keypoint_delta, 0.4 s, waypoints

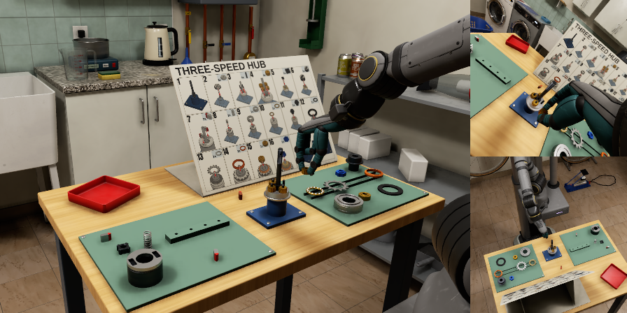R 141 304 752, -13 99 -9, -57 0 82, 3, tips 13 29 104, 13 52 105, 6 37 54. Base. Camera 422, 1 36 93, 100 -3 0

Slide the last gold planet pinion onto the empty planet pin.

R472518546498499505503499498t500506498i501493498m500499500 B500500500
